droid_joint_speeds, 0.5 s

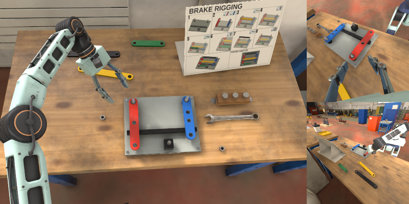R joints -6 72 -51 44 14 96 -64, 565 -232 959, -49 -39 -78, -62 78 0, 76. Torso joints 362. Base. Camera 132 -231 1812, 38 -14 -91, -23 -97 5

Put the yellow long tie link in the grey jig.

[-0.21, 0.05, 0.02, 0.04, -0.22, -0.33, -0.35, 0.45, 0.000, 0.000, 0.000, 0.000]
